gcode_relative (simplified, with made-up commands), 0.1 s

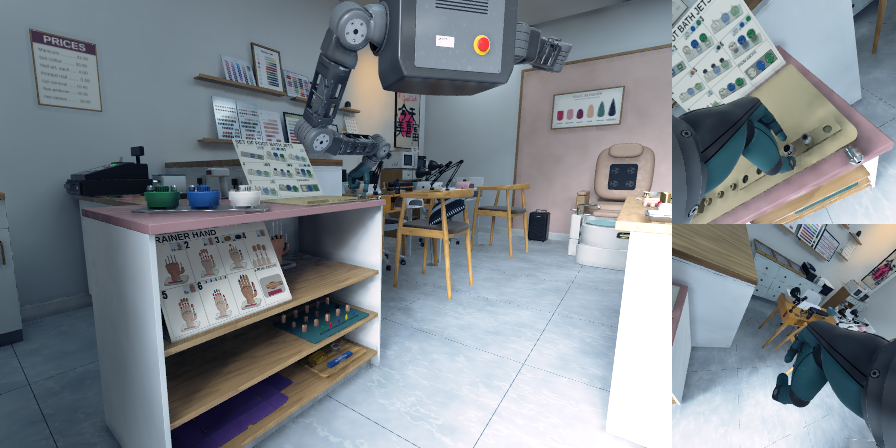R 544 -333 1260, 1 0 -100, 100 -1 1, 11, tips 17 29 107, 17 65 108, 7 44 74, -10 40 66. L 504 67 829, -1 1 -100, -82 -57 0, 17, tips 15 -25 124, 15 -69 126, 6 -44 74, -10 -40 66. Base. Camera -900 531 916, 96 -25 -15, -25 -97 0

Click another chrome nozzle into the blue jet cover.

T1 G91 G1 X0.0 Y0.0 Z0.0 A0.0 B0.0 C0.0 S10.8
T2 G91 G1 X0.0 Y0.0 Z-1.2 A0.0 B0.0 C0.0 S16.8
